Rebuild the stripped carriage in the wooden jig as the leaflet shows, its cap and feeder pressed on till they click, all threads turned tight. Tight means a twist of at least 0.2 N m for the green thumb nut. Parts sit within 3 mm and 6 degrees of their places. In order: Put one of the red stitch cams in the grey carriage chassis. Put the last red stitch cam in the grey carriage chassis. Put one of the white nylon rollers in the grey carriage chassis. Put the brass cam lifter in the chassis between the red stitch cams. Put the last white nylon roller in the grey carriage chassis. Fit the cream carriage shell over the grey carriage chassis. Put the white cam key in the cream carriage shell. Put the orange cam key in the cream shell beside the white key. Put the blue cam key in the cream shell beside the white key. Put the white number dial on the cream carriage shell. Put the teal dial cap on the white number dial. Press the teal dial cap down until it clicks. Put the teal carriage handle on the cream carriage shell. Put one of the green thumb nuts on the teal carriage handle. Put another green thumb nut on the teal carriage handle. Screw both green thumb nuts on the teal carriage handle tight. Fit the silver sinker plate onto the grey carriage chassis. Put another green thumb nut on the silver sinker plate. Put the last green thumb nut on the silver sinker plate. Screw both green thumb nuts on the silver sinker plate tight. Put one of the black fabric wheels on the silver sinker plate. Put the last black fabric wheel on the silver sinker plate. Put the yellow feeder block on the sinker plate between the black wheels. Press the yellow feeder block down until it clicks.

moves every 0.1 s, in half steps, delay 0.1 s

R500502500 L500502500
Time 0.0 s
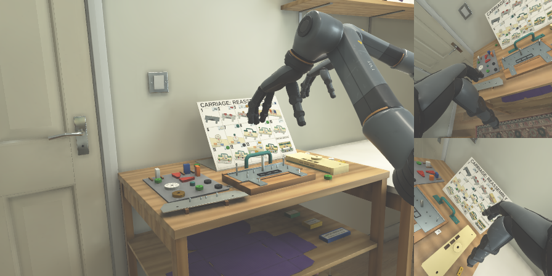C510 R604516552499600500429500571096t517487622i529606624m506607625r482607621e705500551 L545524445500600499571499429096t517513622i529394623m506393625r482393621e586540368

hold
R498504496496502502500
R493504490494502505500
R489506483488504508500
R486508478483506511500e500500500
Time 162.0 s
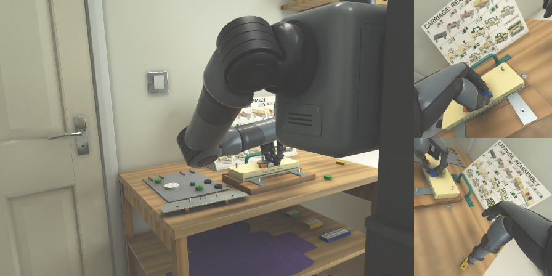C510 R614556556500600500413500550096t516491623i529603624m506603625r482603621e675470476 L557569519510599505548500412008t516467623i524443625m506442624r486457556e494538438

L506502504489498519500
L505502502491498518500
L503502501495498512500
hold
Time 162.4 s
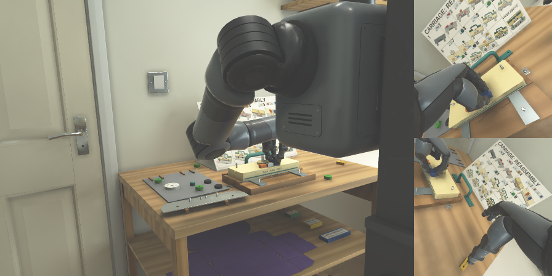C510 R614556556500600500413500550096t516491623i529603624m506603625r482603621e675470476 L557569519497600498550500413008t516467623i524443625m506441624r486457556e500535442

L498504501
L500506500
L500508500
L500508500
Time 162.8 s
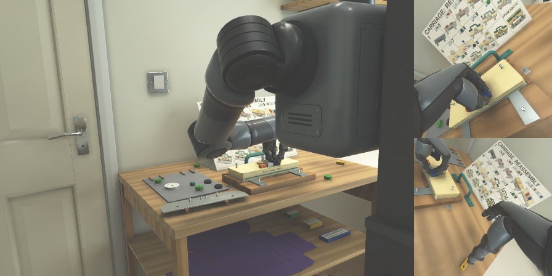C510 R614556556500600500413500550096t516491623i529603624m506603625r482603621e675470476 L557569519496600498550500413008t516467623i524443625m506441624r486457556e501535443

Lt503480493i499512495m500507497
hold
hold
L498502501
L498498501499500498500
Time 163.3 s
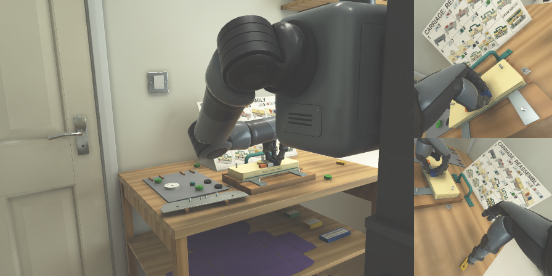C510 R614556556500600500413500550096t516491623i529603624m506603625r482603621e675470476 L557569519496600498550500413008t516467623i524443625m506441624r486457556e501535443

L496498500499500489500
L493500499502498481500e480506488
L493502499502496477500
L493502499500496478500
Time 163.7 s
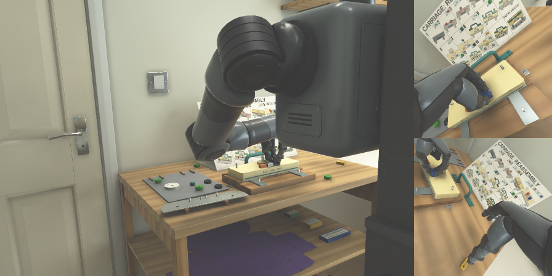C510 R614556556500600500413500550096t516491623i529603624m506603625r482603621e675470476 L557569519504600498550496414008t516467623i524443625m506441624r486457556e499536441

L495504498500498487500
L497506499
L500510500
L500512500
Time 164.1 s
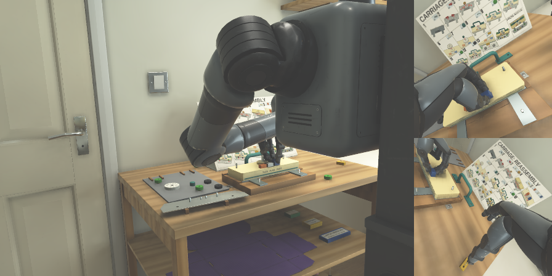C510 R614556556500600500413500550096t516491623i529603624m506603625r482603621e675470476 L556568519514599499551492414008t516467623i524443625m506442624r486457556e496538439

L500514500
Lt504480492m500506498
hold
hold
